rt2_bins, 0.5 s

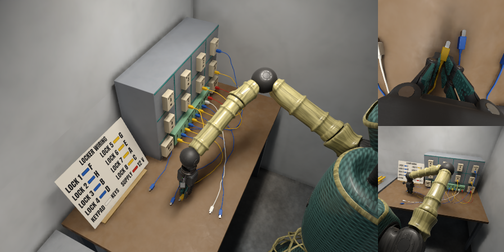R 708 148 38, 2 13 -99, 100 -7 1, 14. Base. Camera 295 818 1265, 36 -61 -71, -86 -51 0

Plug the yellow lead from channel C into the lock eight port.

0 124 103 176 128 77 87 255 128 128 128
